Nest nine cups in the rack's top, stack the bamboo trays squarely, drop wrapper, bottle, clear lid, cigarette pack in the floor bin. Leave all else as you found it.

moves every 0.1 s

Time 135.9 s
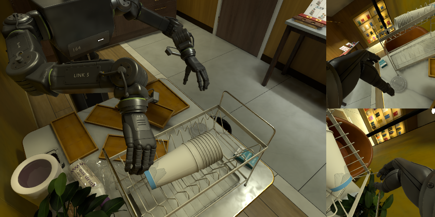C545 R487603309475587458554477419014t513526604i518553605m503552605r489553602l477555591e412582366 L531633415498592461438529572081t513510603i518411604m503410605r489410602l476412586e513621522

L486462457492503493500e525464467
L488464464494502493500e522462471
L492468470495501493500e518463474
L495471477495501493500e515462481
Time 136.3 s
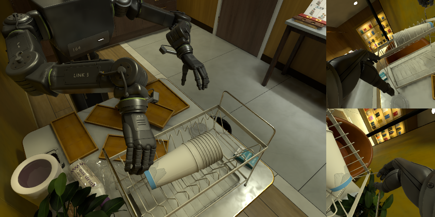C545 R487603309475587458554477419014t513526604i518553605m503552605r489553602l477555591e412582366 L527621402505589454442540571081t513510603i518411604m503410605r489410602l476412586e521608512

L497474482496500493500e512465486
L499478487496500493500e509469489
L500482491497499495500e506476491
L501486494498499496500e504482493
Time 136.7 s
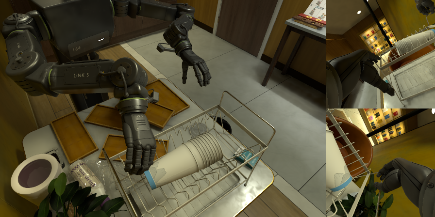C545 R487603309475587458554477419014t513526604i518553605m503552605r489553602l477555591e412582365 L527613396512586450446547569081t513510603i518411604m503410605r489410602l476412586e525597508

L501490496e502488494
Le501494496
L499497500500500499500
hold
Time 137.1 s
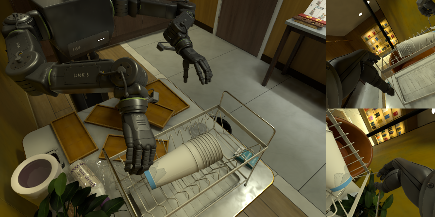C545 R487603309475587458554477419014t513526604i518553605m503552605r489553602l477555591e412582365 L528611395514586450446549569081t513510603i518411604m503411605r489410602l476412586e525594507

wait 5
L498499501
hold
hold
hold
Lt500497501i500503501m500503500r500503500l500502501
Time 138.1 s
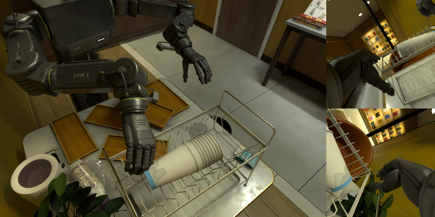C545 R487603309475587458554477419014t513526604i518553605m503552605r489553602l477555591e412582365 L528611395514585450446549569081t513510603i518411604m503411605r489410602l476412586e525594507

Lt500492501i500509501m500509500r500509500l500506503
Lt500488501i500512501m500512500r500512500l500508504
Lt500488500i500511500m500512500r500512500
Lt500489500i500510500m500512500r500512500l501506503
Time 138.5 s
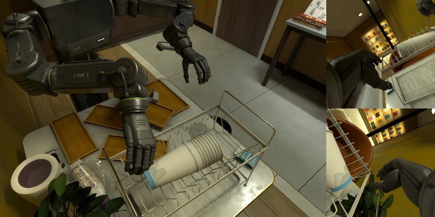C545 R487603309475587458554477419014t513526604i518553605m503552605r489553602l477555591e412582365 L528611395514585450446549569059t513497605i518425606m503425605r490424602l476420590e525594507

Lt500489500i500511500m500512500r500512500l501510502
Lt500487500i500511500m500512500r500512500l500510501
Lt500489500i500511500m500512500r500512500l500511500
Lt500490500i500513500m500512500r500512500l499507499
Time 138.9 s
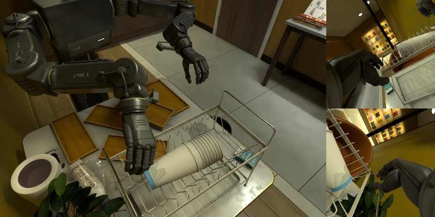C545 R487603309475587458554477419014t513526604i518553605m503552605r489553602l477555591e412582365 L528611395514585450446549569031t513483605i518439606m503440605r490440602l477434592e525594507

Lt500490500i500506500m500505500r500505500l500509499
Lt500496500i500506500m500505500r500505500l500510500
Lt500496500l500505500
Lt500494498i500506498m500503499l500504500
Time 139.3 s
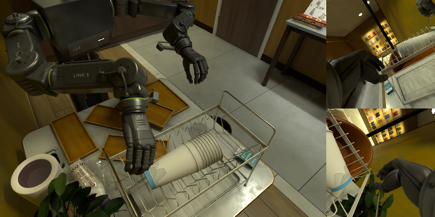C545 R487603309475587458554477419014t513526604i518553605m503552605r489553602l477555591e412582365 L528611395514585450446549569017t513476605i518447606m503446605r490446602l477443592e525594507

Lt502479493i499512496m500507498
Lt500499500i500499500m500501500
Lm500499501
hold
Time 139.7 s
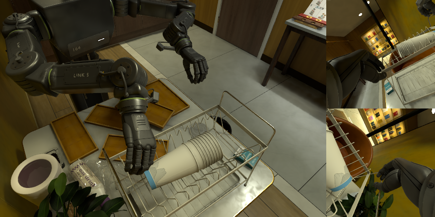C545 R487603309475587458554477419014t513526604i518553605m503552605r489553602l477555591e412582365 L528611395514585450446549569010t513471604i517448605m503448605r490447602l477445592e525594507

hold
L499498498
L502496488500499501500t500501500
L506492475501497503500
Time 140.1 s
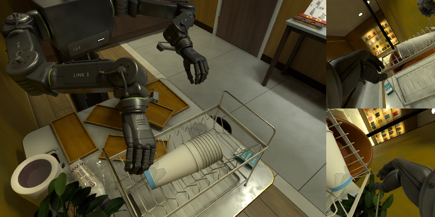C545 R487603309475587458554477419014t513526604i518553605m503552605r489553602l477555591e412582365 L528610393514586450446549568013t513473604i518447605m503448605r490447602l477445592e525594506

L512488457502495504500
L516484442502493505500e494489435
L518482433503491506500e488485427
L519480429503490507500e480480421
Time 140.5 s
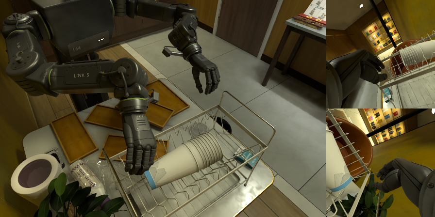C545 R487603309475587458554477419014t513526604i518553605m503552605r489553602l477555591e412582365 L534606374511588454437542565014t513474604i518447605m503448605r490447602l477445592e524591487

L520480428503490507500
R498501501 L519482430502491506500
R498509501 L517491438501492505500
R498518502 L513503450501493504500
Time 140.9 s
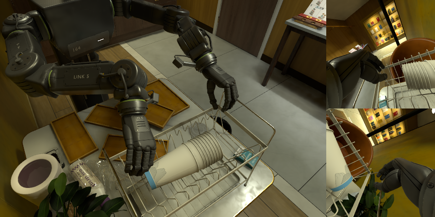C545 R487605308476588458554477419014t513526604i518553605m503552605r489553602l477555591e411582365 L541601350508590458428534560014t513474604i518447605m503448605r490447602l477445592e513584460

R498527502 L508517469
R498531502 L503526486
R498530502 L501528498
R499528503 L500526502
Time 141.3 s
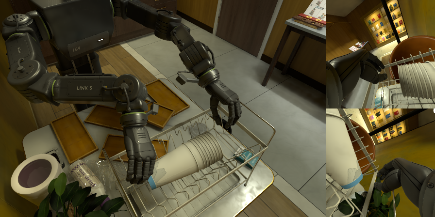C545 R486615309476588458554477419014t513526604i518553605m503552605r489553602l477555591e410587365 L543610344508591459425533558014t513474604i518447605m503448605r490447602l477445592e504585450

R499525502 L500523502
R499523501 L499521502500499500500
R499521501 L498519501
R499517501 L498517502
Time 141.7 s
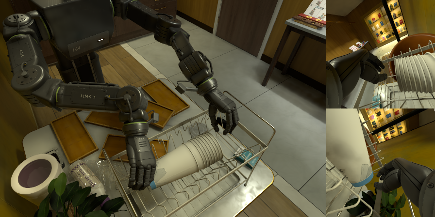C545 R486623309476588458554477419014t513526604i518553605m503552605r489553602l477555591e410592365 L543617344509591459425533557014t513474604i518447605m503448605r490447602l477445592e504590450

R499511502 L499512502
hold
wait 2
R499499501
hold
